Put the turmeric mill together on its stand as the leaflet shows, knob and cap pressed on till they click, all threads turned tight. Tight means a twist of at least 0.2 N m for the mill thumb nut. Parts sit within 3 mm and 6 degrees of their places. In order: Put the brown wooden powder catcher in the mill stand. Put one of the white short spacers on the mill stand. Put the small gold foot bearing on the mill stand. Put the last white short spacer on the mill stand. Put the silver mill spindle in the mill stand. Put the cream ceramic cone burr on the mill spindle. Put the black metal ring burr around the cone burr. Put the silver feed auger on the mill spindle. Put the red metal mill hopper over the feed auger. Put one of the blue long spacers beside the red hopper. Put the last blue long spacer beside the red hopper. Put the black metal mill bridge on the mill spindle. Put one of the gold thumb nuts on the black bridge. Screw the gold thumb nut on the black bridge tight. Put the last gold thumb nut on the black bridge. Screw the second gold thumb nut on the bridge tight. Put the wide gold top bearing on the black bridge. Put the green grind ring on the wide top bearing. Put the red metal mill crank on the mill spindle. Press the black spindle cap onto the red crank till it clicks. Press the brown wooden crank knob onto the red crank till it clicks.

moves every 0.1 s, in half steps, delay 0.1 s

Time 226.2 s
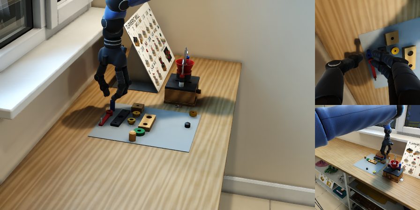C525 R468685669500600500586500449021t500477677i515521678m485521678e567560698

R501524496
R503512497
hold
hold
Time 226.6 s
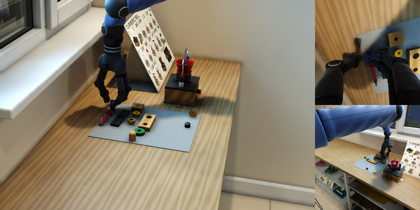C525 R468688669500600500586500449021t500477677i515521678m485521678e567562698

R501496498t500505500i500497500m500496500
Ri500496500m500495500
Rt500505500m500495500
Rt500505500i500496500m500495500
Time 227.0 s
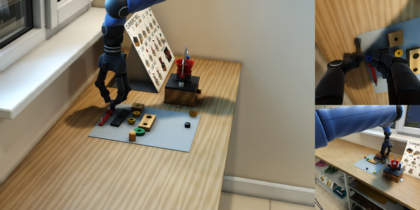C525 R468688669500600500586500449013t500482677i515518678m485517678e567562698

Rt500505500i500496500m500495500
Rt500505500i500496500m500495500
Rt500501500i500496500m500498500
Rt500502499i500499500m500498499
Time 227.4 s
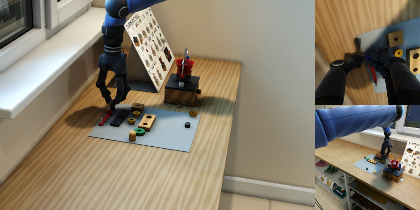C525 R468688669500600500586500449006t500485677i515515678m485513679e567562698

Rt500505498i500498499m500496498
Rt500509496i500496498m500494497
Ri500495498
Rt500508497i500494498m500494498
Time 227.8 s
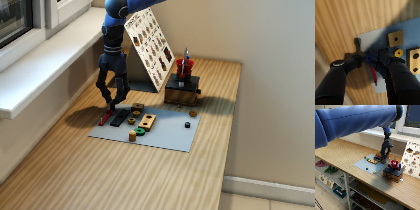C525 R468688669500600500586500449004t500487676i515514678m485513678e567562698

hold
hold
R501486498m500493498
R504472499
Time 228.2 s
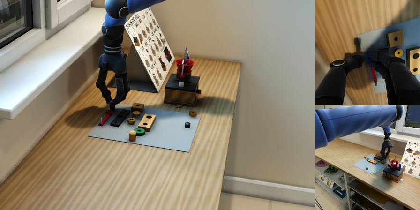C525 R468688669500600500586500449004t500487676i515514678m485513678e567562698

R516452503
R530440510
R552436520
R573442527499502497500
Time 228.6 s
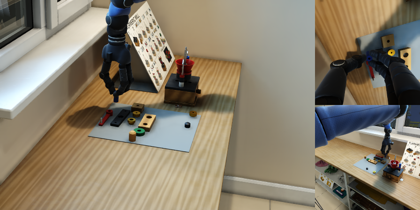C525 R474676672499600500586501449004t500487676i515514678m485512678e573554707

R580444532
R580446532498500495500e549460559
R578446531
R579446529
